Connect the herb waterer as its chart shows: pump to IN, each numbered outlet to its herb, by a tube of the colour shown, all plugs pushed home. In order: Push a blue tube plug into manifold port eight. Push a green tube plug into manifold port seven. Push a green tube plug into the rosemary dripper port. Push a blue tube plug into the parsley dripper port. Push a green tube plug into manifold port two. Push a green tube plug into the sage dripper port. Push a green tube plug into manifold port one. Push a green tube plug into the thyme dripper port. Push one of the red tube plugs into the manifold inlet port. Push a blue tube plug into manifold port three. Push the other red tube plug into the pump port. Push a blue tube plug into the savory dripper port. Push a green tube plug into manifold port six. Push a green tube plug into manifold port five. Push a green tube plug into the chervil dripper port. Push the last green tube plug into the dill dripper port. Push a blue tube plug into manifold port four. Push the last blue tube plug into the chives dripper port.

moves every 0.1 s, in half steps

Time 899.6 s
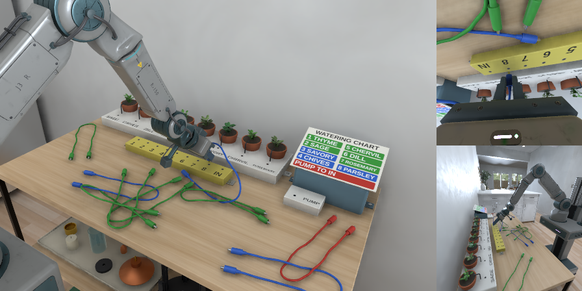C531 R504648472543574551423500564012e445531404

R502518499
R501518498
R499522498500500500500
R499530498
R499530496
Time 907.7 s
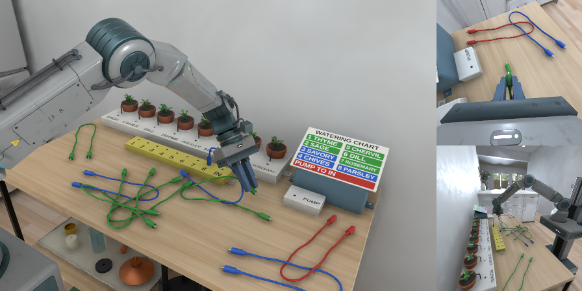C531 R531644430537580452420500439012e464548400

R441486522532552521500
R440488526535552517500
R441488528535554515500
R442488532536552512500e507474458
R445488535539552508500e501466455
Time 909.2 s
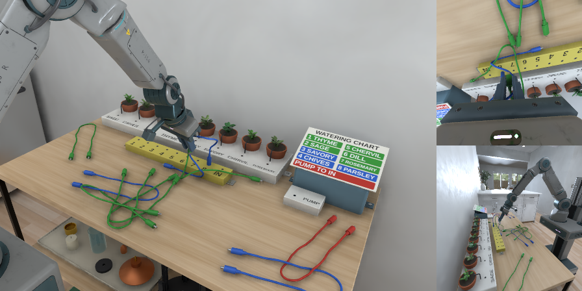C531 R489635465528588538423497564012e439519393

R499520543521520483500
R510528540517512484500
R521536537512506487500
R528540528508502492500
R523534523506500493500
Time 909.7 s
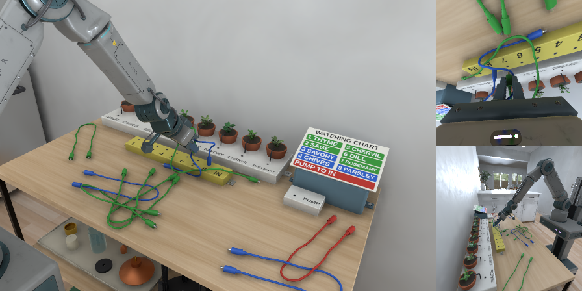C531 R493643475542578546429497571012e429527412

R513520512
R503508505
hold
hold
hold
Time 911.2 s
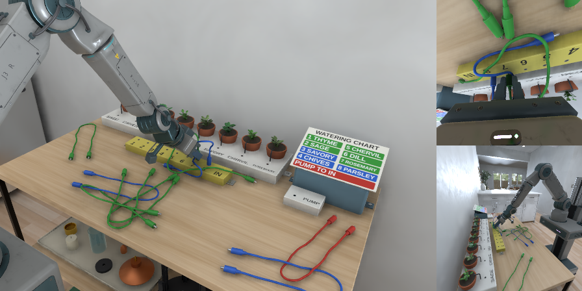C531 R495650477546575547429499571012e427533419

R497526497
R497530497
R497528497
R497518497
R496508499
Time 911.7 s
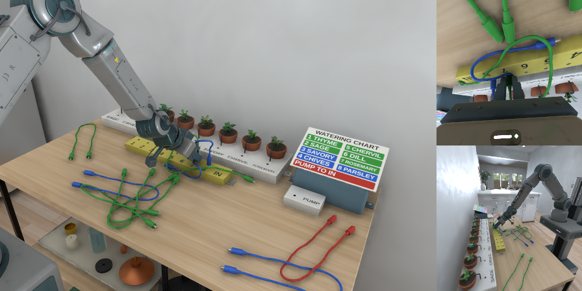C531 R495651477547574548429499571012e427535421

R498500499
R500496500
hold
hold
R500500500
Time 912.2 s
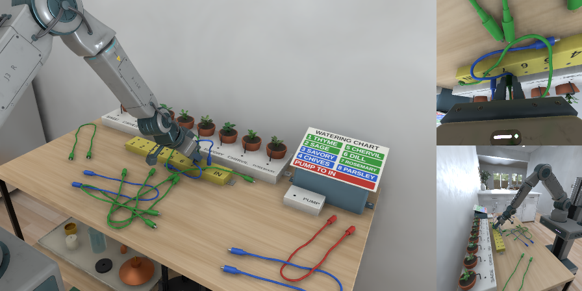C531 R495651477546576547429499571012e428534420

hold
hold
hold
R500500500500500500511
hold
hold
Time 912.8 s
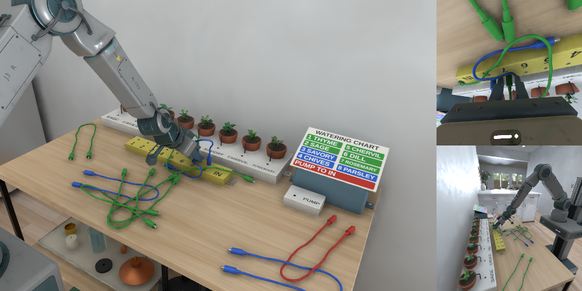C531 R495651477546576547429499571023e428534420

hold
R495494495
R487478486
R476458475
R466442462499496502500
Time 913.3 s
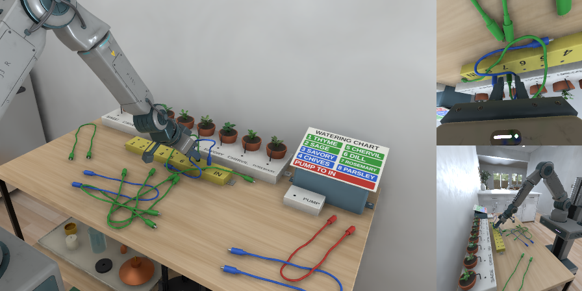C531 R492646474546575547429499571023e425529417

R467442458497490505505
R482464466492484508500
R494486476487478509500
R501492480487474509500
R501490480488474507504
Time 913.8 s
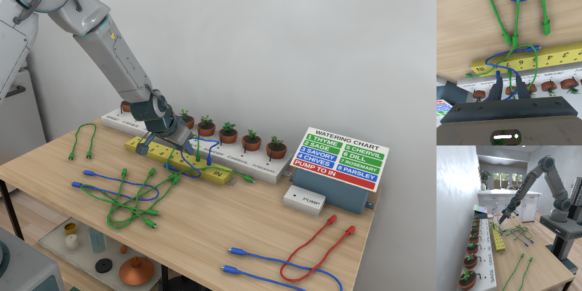C531 R487638465533582547419499558028e434519397

R505492481486474507500
R506496483485472509500
R511498482485472509500
R509498480483470508503e573534432
R510500478477460508500e569544442
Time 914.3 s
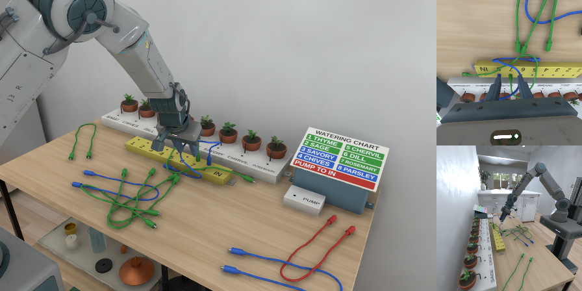C531 R489637460515590541406500535035e456523376

R515502473473448509503e570554452
R522504473469444506500e559554472
R523504475468442502500e544550497
R524506477468442498500e529542514
R528506478469442494505e520536526
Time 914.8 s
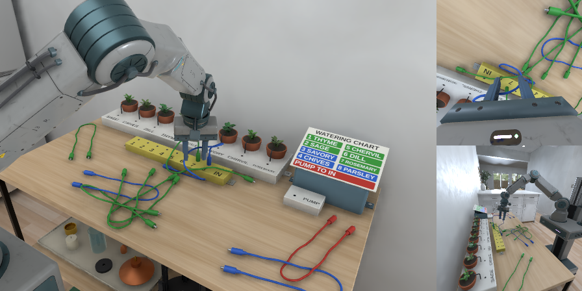C531 R494637453496599516401499484038e470537371

R531508483471442490500
R535508486472442487500
R539510492475442485500
R540512496476440481500
R544512499478440480500
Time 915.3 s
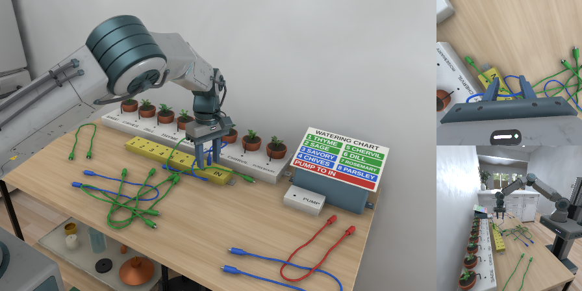C531 R504640450507599492425499434043e472544381

R547512504481442478503
R549514509486442476500e502514517
R550516513490440475500
R549516517492438475500
R550518523492438475500
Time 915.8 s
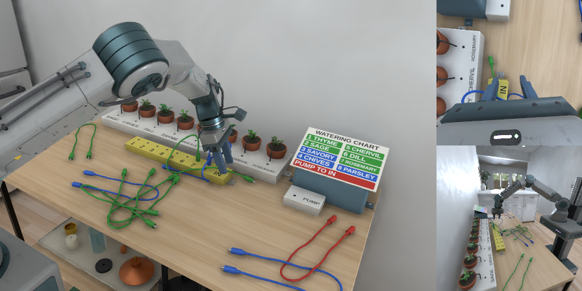C531 R518644453534594490473500404046e472547385

R551518526496440474500
R549516525500444475500
R538512520503454480500e509506488
R525508515504468486500
R513504507502482492500
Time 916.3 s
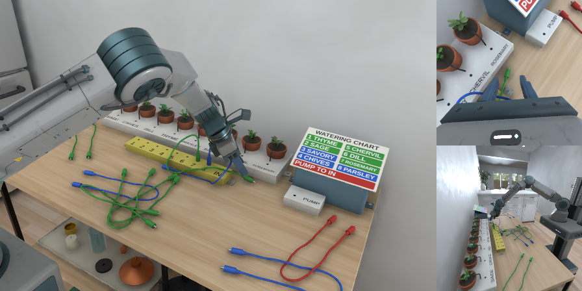C531 R529648459551585509519500402046e473549384

hold
hold
hold
hold
R507514504502496494491
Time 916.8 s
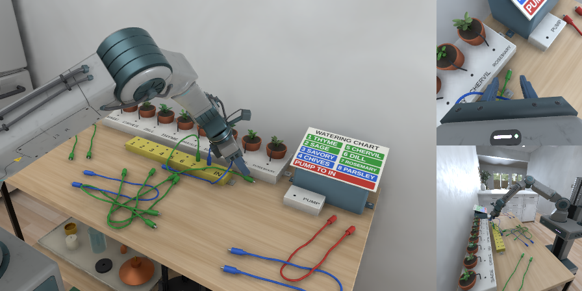C531 R530648459553584512522500402046e473549384

R516528508504494486483
R520540509504492485500
R519544507504492486500
R512540503504496491500
R506530502503498497500e510522503
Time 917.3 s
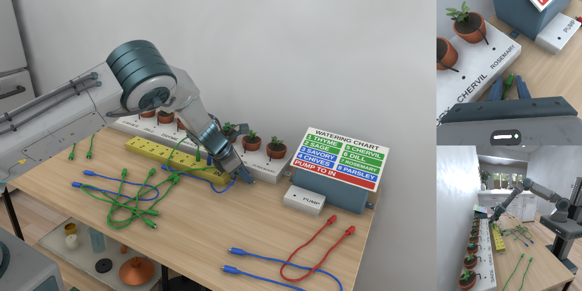C531 R534659461560578518527500404029e475554388

R502514499e509514498
hold
R500500500
hold
hold
R501500498497500505500
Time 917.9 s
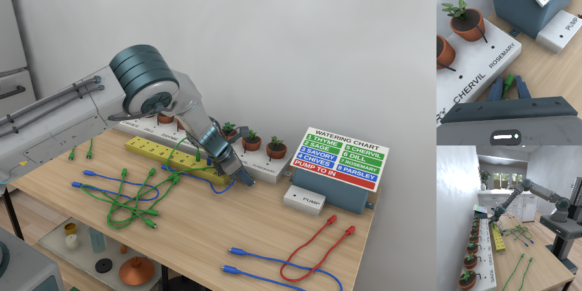C531 R534660461560578518528500404029e476556388

R499500498495502511500
R498498499496502514500
R498498499496500514500
R500498500498500508500
hold
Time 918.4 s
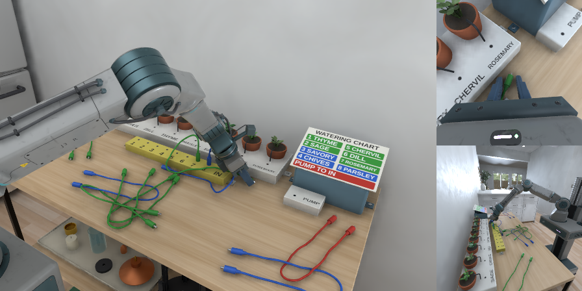C531 R534660460552584514527500404029e476557387

hold
R500500500500500500471
hold
hold
hold
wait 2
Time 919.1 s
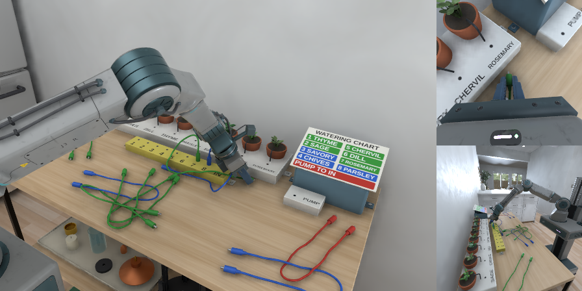C531 R534660460552584514527500404012e476557387

R498478499499504504500
R497456497498512506500
R493436488499528512500
R487434478497544518500
R480448472498556522500
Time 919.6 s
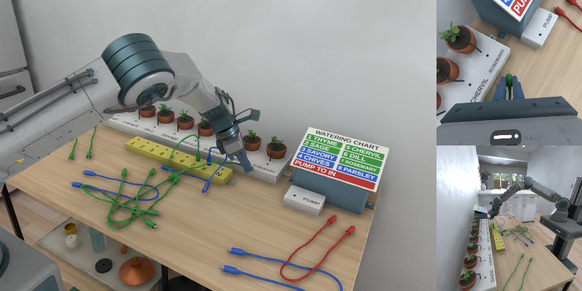C531 R532646457545589501502500400012e474551386

R475470469500562523500e498500501
R474482466504562524500
R474488464506562524500
R473490468508562523500
R475492471511562521500
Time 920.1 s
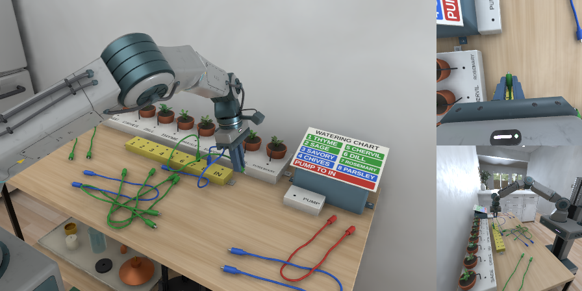C531 R525642449521597487446500416012e474551385

R476490473513562520500
R476490475516562519500
R478490480519562515500e509490459
R482490483521562514500
R485490488524560512500
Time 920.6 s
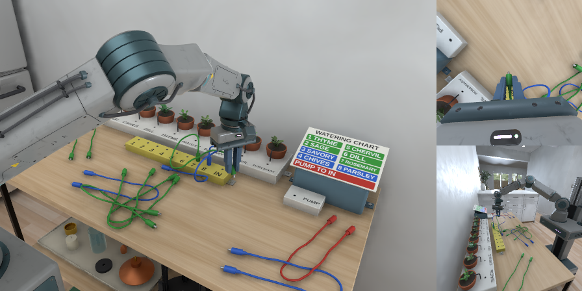C531 R519639443501600498408500461012e476548376

R486488492526560511500
R489488495527560507500
R494486498528560503500
R498486506529558501500
R503486511532558498500
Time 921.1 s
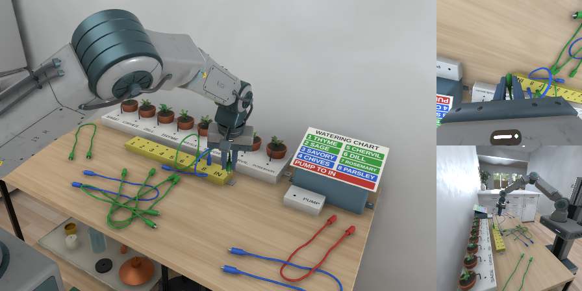C531 R517636443503597524401499517012e473539364

R510486517533558492500
R515484522532556488500
R518486527531556485500
R523486531529556483500
R534488538525548482500
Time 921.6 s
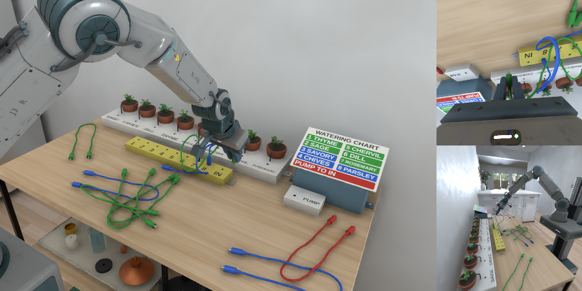C531 R522632450533585541423498564012e461527370

R545490543519542482500
R556496548514530485500
R564498556509514490500
R570510556503504495500
R569516553501502496500e546562522
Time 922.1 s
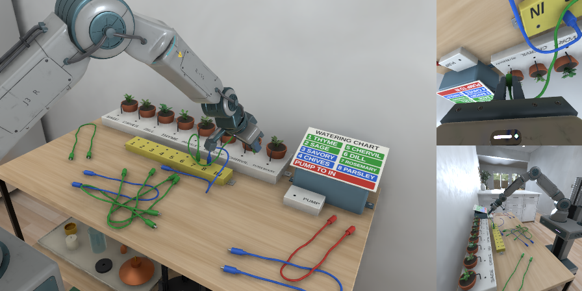C531 R539633464548577542436498577012e458532390

R558524548503500497500e544564520
R550538538e538564522
R538546529e529560522
R525544521e522550518
R513528512e513532512
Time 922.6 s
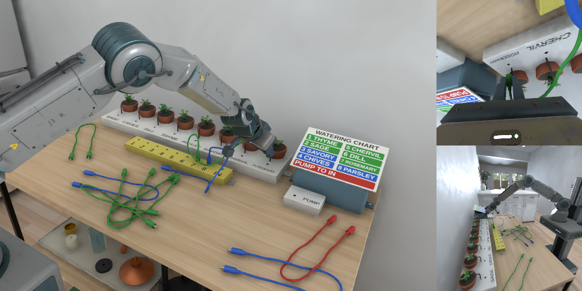C531 R549643472548576543436498577012e468549395

R505512503e505512505
Re499502502
hold
hold
hold
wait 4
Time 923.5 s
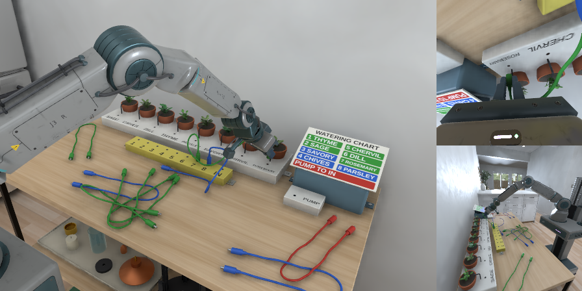C531 R549644472549576543436498577012e468550396

R499510502498500501500
R498518501495500503500
R498522501
R500520500
R500518500
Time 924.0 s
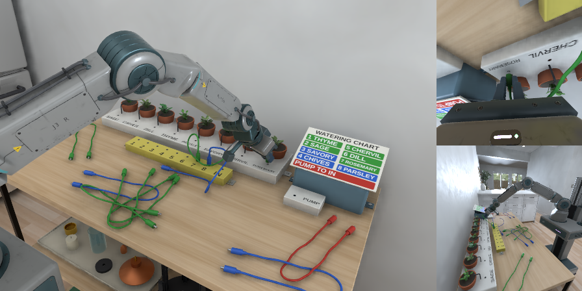C531 R549648473548578541436499577012e469553397

R496520499
R497526497498500501500
R497530497
R497528497
hold
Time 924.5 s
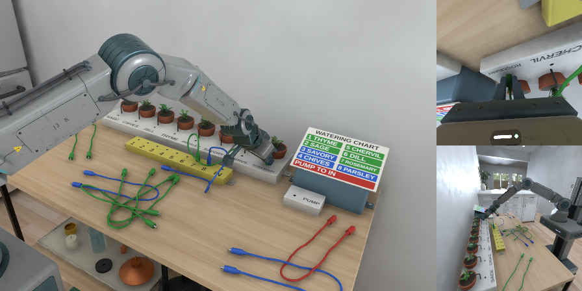C531 R549650473549577542436499576012e469554399

R497508497
R498498499
R500496500
hold
hold
